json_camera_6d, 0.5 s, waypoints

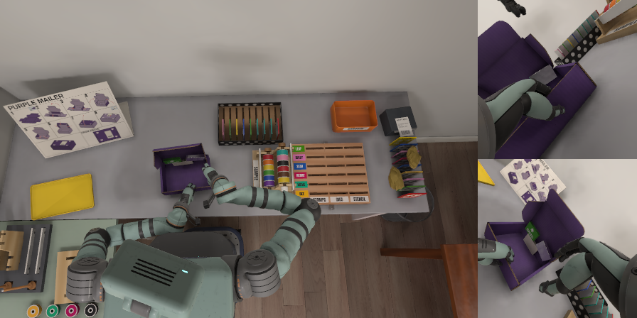R -114 74 1224, -8 23 97, -48 -86 16, 54, tips 12 6 104, 17 72 105, 4 73 105. L -201 144 1384, 13 -6 99, -11 99 7, 0, tips 12 -40 103, 17 -52 104, 4 -47 104. Base. Camera 2206, -1 -27 -96
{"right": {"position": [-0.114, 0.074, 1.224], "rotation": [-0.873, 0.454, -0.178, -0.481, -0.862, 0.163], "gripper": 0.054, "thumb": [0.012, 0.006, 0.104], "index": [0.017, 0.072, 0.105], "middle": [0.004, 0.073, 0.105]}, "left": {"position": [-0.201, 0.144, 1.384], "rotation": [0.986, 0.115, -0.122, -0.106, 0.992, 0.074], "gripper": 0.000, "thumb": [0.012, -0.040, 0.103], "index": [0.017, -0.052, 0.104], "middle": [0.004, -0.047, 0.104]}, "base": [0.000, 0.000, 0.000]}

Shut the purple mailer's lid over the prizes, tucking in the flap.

{"right": {"position": [-0.167, 0.059, 1.270], "rotation": [-0.959, 0.254, -0.128, -0.269, -0.956, 0.115], "gripper": 0.030, "thumb": [0.012, 0.018, 0.105], "index": [0.017, 0.059, 0.105], "middle": [0.004, 0.059, 0.105]}, "left": {"position": [-0.202, 0.144, 1.384], "rotation": [0.986, 0.114, -0.122, -0.105, 0.992, 0.075], "gripper": 0.000, "thumb": [0.012, -0.069, 0.084], "index": [0.017, -0.044, 0.101], "middle": [0.004, -0.031, 0.094]}, "base": [0.000, 0.000, 0.000]}
